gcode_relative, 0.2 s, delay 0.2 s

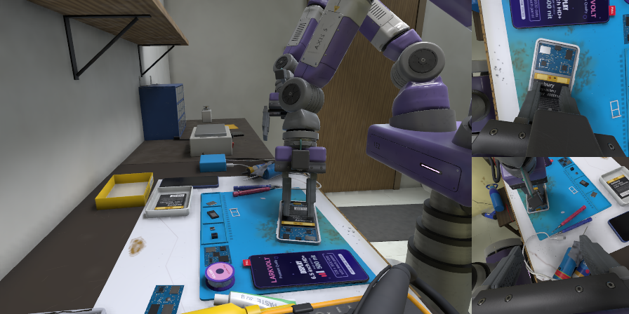R 419 -96 125, 18 64 -74, 96 -26 0, 94. L 449 137 24, 9 33 -94, 97 -26 0, 34. Camera 605 642 284, -7 -96 -28, -100 8 -2

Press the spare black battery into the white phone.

T2 G91 G1 X1.8 Y8.5 Z28.9 A-1.2 B0.1 C-4.7 S73.8
